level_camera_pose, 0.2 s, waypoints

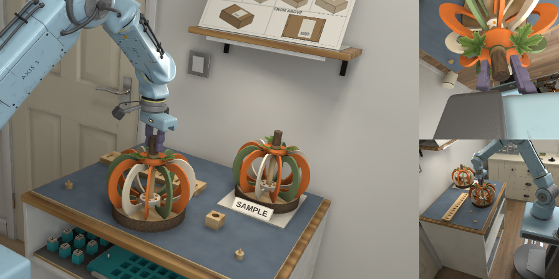R -110 394 1013, 0 100 0, 70 0 -71, 34. Base. Camera 610, 4 34 94, 99 -12 0
R473598503500600500570500429034 B500500500

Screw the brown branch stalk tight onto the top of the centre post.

R472598502500600500595500470034
